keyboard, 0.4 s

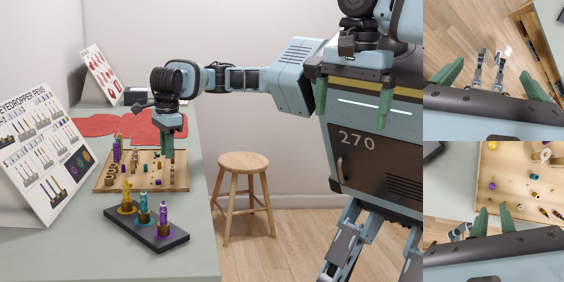R -118 425 1140, 0 100 -2, -48 1 87, 23. L 259 201 757, 0 100 0, -71 0 71, 110. Base. Camera 526, 1 32 95, 100 -2 0

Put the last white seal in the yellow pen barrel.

R> d7 f35 w69 e2
